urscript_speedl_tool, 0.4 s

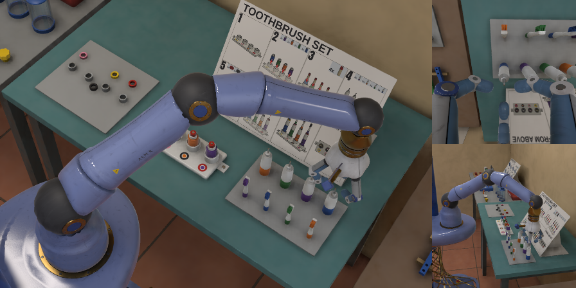R 317 1218 739, -1 100 0, -41 0 91, 38, tips 0 -27 132, 23 13 133, -23 13 133. Base. Camera 2186, 3 82 57, 100 -4 0

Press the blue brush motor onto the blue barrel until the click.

speedl(in_tool([0.009, -0.006, 0.100, 0.00, 0.00, 0.00]), a=5)
rq_move(187)
set_thumb([0.000, 0.000, 0.000])
set_index([0.000, 0.000, 0.000])
set_middle([0.000, 0.000, 0.000])
set_base([0.000, 0.000, 0.000])
